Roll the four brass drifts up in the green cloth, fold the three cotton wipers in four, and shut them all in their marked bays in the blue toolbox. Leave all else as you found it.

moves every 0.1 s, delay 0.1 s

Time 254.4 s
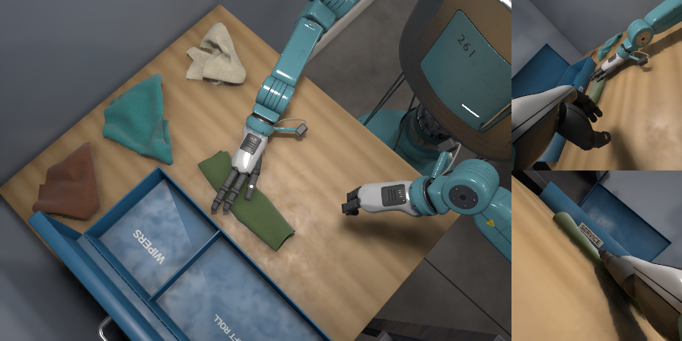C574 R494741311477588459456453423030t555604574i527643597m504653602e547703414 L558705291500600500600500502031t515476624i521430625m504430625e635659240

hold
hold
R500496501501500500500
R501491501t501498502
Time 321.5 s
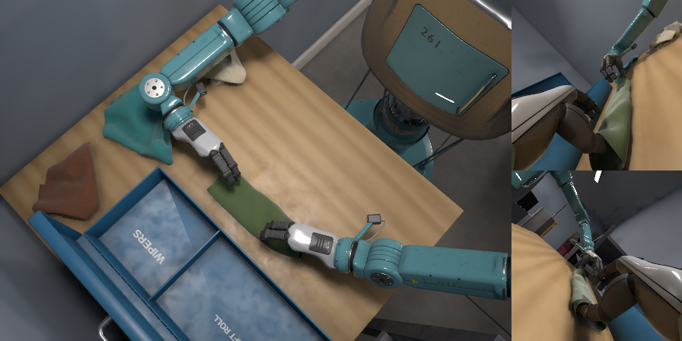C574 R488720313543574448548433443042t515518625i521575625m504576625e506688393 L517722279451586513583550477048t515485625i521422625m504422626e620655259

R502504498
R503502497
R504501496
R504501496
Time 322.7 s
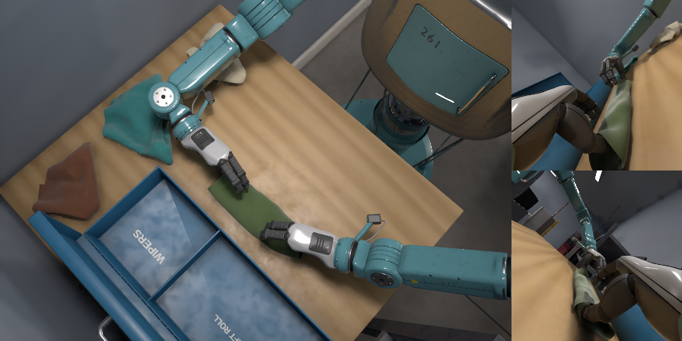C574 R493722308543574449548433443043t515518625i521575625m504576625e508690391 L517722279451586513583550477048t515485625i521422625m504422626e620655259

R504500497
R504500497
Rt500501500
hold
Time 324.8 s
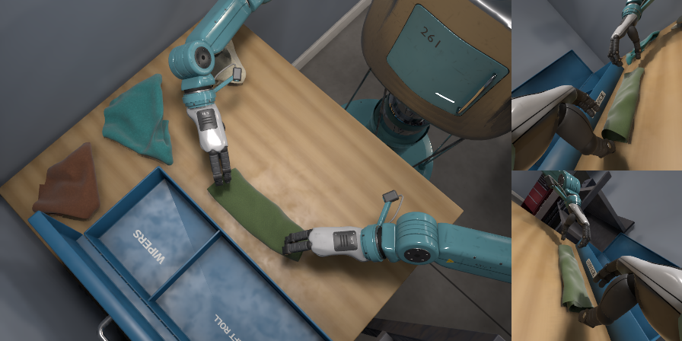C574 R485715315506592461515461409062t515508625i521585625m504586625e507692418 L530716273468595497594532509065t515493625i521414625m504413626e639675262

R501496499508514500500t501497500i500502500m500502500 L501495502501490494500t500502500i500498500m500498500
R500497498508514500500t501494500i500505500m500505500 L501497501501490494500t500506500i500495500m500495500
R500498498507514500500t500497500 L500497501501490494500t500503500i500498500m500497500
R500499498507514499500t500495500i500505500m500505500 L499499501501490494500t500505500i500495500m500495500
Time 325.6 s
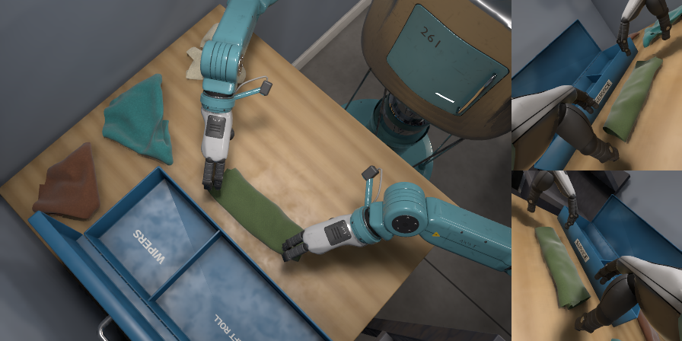C574 R485713314496598483476482405081t515499625i522595626m504595625e508693411 L530714274486599495591515538082t515502625i522405625m504405626e628676265

R501501495506515498500t500497500i500503500m500503500 L495500501502490495500t500503500i500498500m500497500
R501501494507514497500t500498500 L494501502502490495500
R500502494507513497500t500498500m500502500 L493502502503490495500i499499500
R500504495506512498500 L493503501503491496500
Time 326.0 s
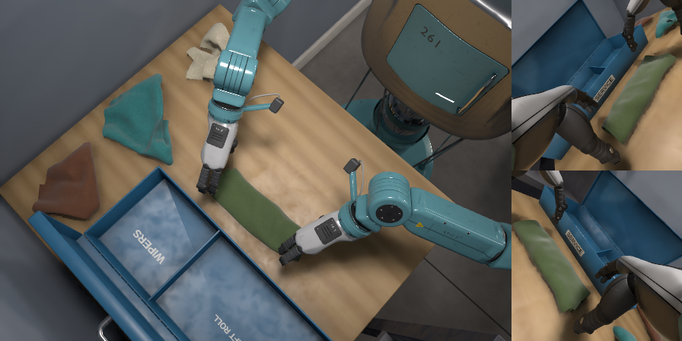C574 R485714312497600493455492411087t515496625i522598625m504598625e509694403 L528714275495600497586506551088t515505625i522402625m504402626e620676268

R501503495504511498500i500501500m500501500 L494503501502492497500
R501502496503509498500 L496502501501494498500
R501502497502506499500 L497501501501496498500
R500502499502503499500
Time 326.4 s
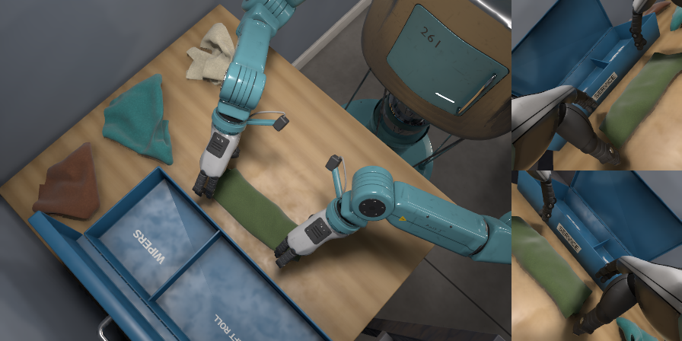C574 R485715310499600499443499418089t515495625i522599625m504599625e511694397 L526715275499600500580501560089t515505625i521402625m504402626e616676270

R500500500 L499500500500499500500
R500499500500500500500
hold
R500501500t500499500m500501500 L500501500
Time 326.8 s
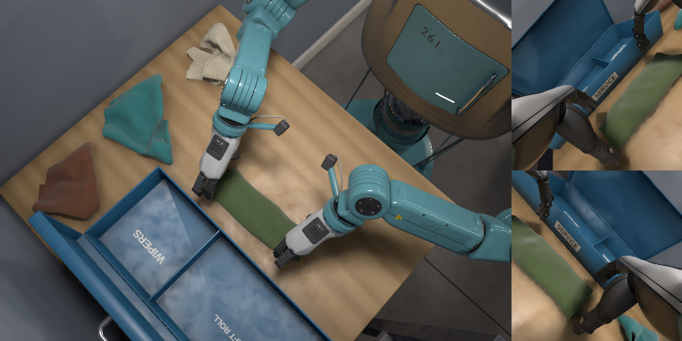C574 R486715310500600500441500419089t515495625i522599625m504599625e511694397 L525715275500600500579500562089t515505625i521402625m504402626e615676270

R500503499499502499500 L500503499501499501500
R501504499498504498500t500499500i499501500m500502500 L501505499502497501500
R501505499498504498500t500499500 L501505499503496502500
R501506499498504498500 L500506499503496502500
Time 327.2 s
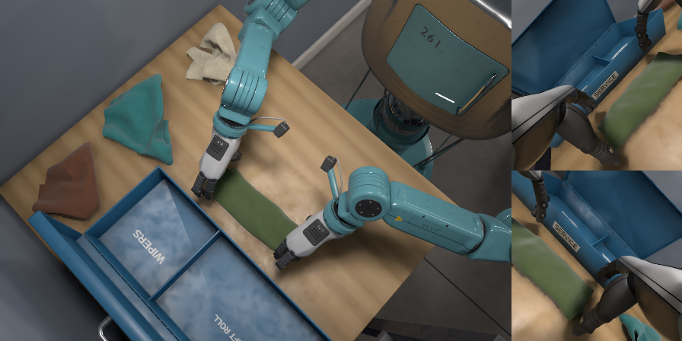C574 R486717310502600498438500422092t515493625i521600625m504600625e512695397 L525717275498600503577500564089t515505625i521402625m504402626e616678271

R501506499498504497500 L500506499502497502500
R500506499498504497500i500501500 L500505499502497502500
R500506500498503498500 L501505499502498502500
R500506500498503499500 L501506499501498501500
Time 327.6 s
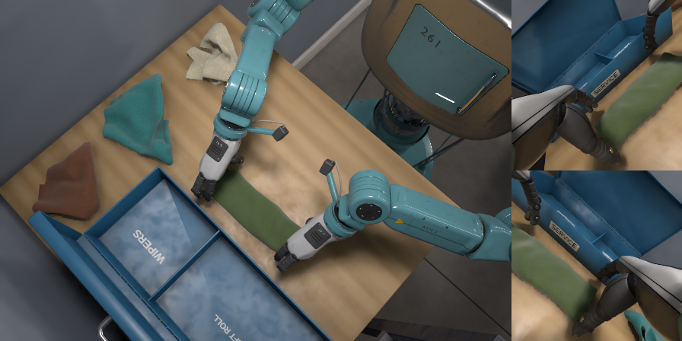C574 R486719309506600495434500425093t515493625i521601625m504601625e514696397 L525719275495600506574500567089t515505625i521402625m504402626e617679271

R501506500498503499500 L500506500501498501500
R501506499499502499500 L500506500501498501500
R500506499 L500506500501499501500
R500506500500501499500 L500506499
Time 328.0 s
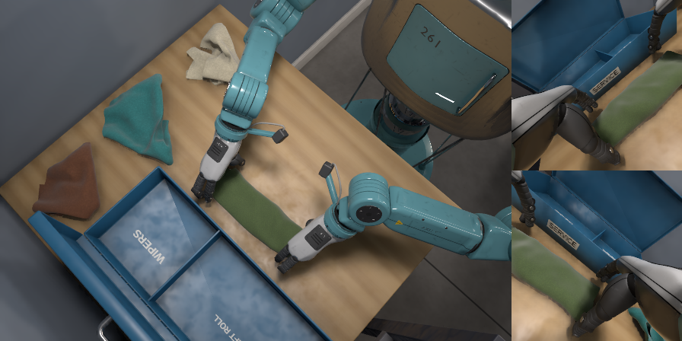C574 R486722309507600493431500427093t515493625i521601625m504601625e515698398 L525722275493600507572500569089t515505625i521402625m504402626e618681272

R501506500 L500506500
R500505500 L500506500
R500505500 L500506500501500500500
R500506500 L500506500
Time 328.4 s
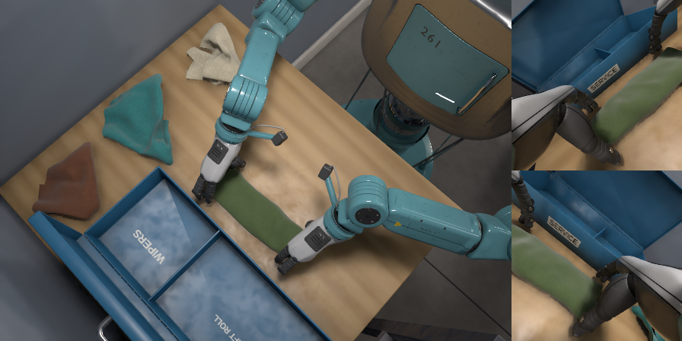C574 R486724309507599493431500428093t515493625i521601625m504601625e516698398 L525724275493599508572499569089t515505625i521402625m504402626e618682273

R500506500501500499500 L500505500501500499500
R500504500 L500504500
R500502499
R500501500 L500501500
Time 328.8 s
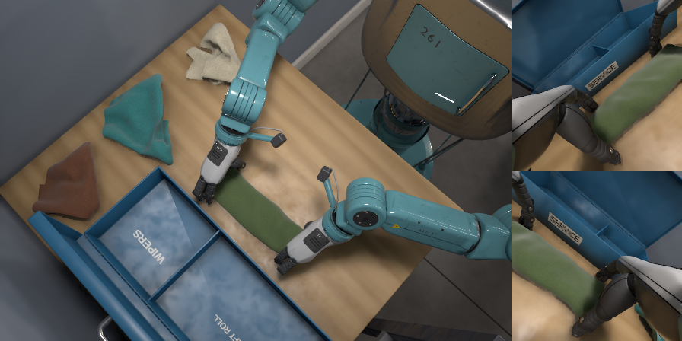C574 R487726309508599494431501428093t515493625i521601625m504601625e516699398 L525726275494599509572498569089t515505625i521402625m504402626e618682273

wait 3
L500501500
R500501500 L500502500
R500502499
R500503499i500499500m500499500 L500503500i500501500m501500500
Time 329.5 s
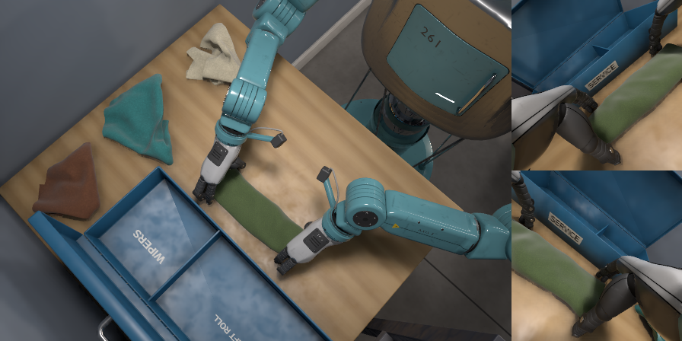C574 R487726309508599494431501428093t515493625i521601625m504601625e516699398 L525726275494599508572499569089t515505625i521402625m504402626e618682273

Rt500504500i500495500m500495500 Lt501496500i500505500m500504500
Lm500505500
Ri500496500m500495500 L500502501t500496500i500505500m500505500
Rt500503500i500496500m500494501 Lt500496500i500505500m500505500
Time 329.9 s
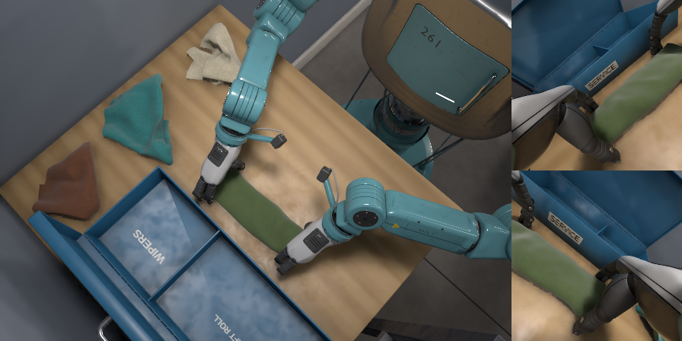C574 R486727309508599493431500428086t515497625i521597626m504598625e516699398 L525726275494599508572499569082t515502625i521406625m504403625e618683273

Rt500503500i500496500 Lt500496500i500505500m500505500
Rt500504500i500496500m500494501 Li501505500m500505500
Ri501496500m500495500 Lt500497500i501505500m500505501
R501503501t500503500i501496500 Lt500497500i500505500m500506501
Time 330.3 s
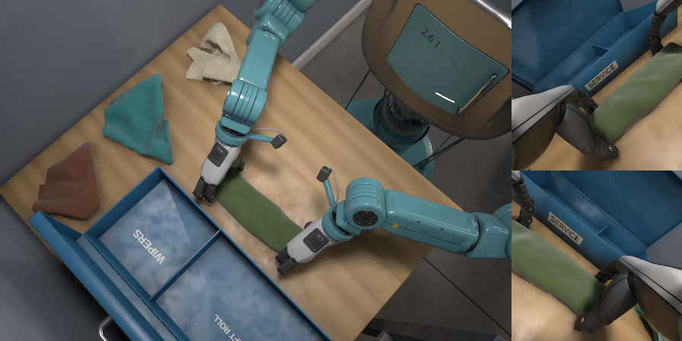C574 R486726309508599493431500428078t515501625i521592626m504595626e516699398 L525727275494599508572499569073t515497625i521412625m504407625e618683273

Rt500503500i500496500m500495500 Lt500497500i500505500
Rt500503500i500496500m500495500 Lt500497500i500505500m500505500
Rt500503500i500495500 Lt500497500i500505500m500505500
Rt500503500m500495500 Lt500497500i500505500m500505500
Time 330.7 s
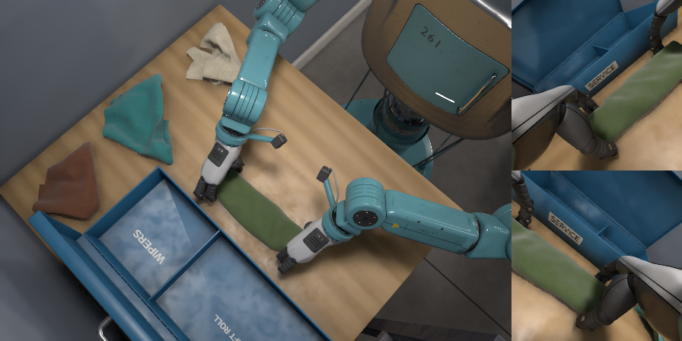C574 R486727309508599493431500428071t515504625i521587625m504592625e516699398 L525726275494599508572499569065t515494625i521418625m504410625e618683273

Rt500503500i500495500m500495501 Lt500497500i500505500m500505500
Rt500503500i500495500 Lt500496500i500505500m500505500
R500503501t500503500i500495500m500495501 Li500505500m500505500
Rt500503500i500495500m500495500 Lt500496500i500505500m500505500
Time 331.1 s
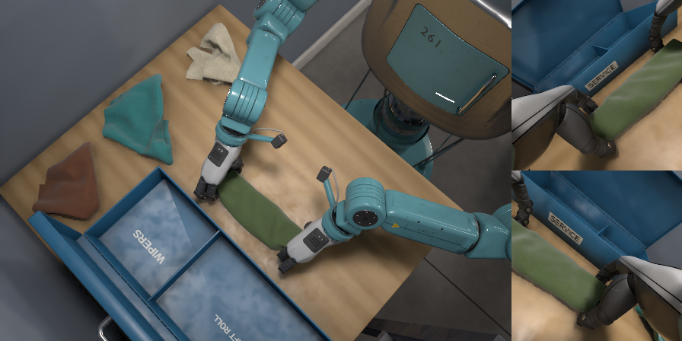C574 R486726309507599493431500428064t515507625i521581625m504590626e516699398 L525726275494599508572499569057t515491625i521424625m504414625e618683273

Rt500503500i500495500 Lt500496500i500505500m500505500
Rt500503500i500495500m500495500 L500503500t500496500i500505500m500505500
R501503501t500503500i500495500m500495500 Lt500496500i500505500m500505500
Rt500504500i500495500 L501502501t500496500i500505500
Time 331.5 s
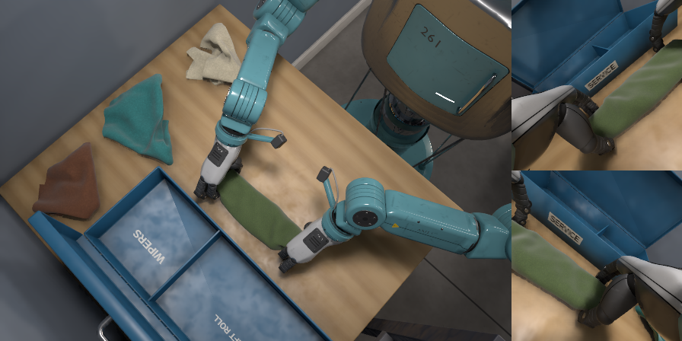C574 R486726309507599493431500428057t515510625i521576626m504588625e516699398 L525727275494599508572499569048t515486625i521430625m504418625e618683273

Ri500495500m500495500 L501502501t500495500i500505500m500505501
Rt500504500i500494500m500495500 Lt500495500i500505500m500505501
Rt500504500i500494500m500495500 Lt500495500i500506500m500505500
Rt500504500i500494500m500495500 L500503501t500495500i500506500m500505500
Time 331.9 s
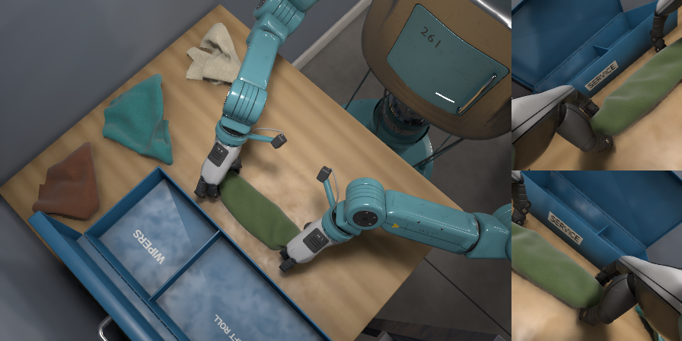C574 R486727309508599493431500428049t515514625i521570626m504585625e516699398 L525726275494599508572499569038t515481625i521436626m504421626e618683273

Rt500504500i500494500 Lt500495500i500506500m500506500
Rt500504500i500494500m500495501 L501503501t500495500i500506500
Rt500505500i500493500 L501503501t500494500i500506500m500505500
Rt500505499i500493499m500495500 Lt500494500i500507500m500505500
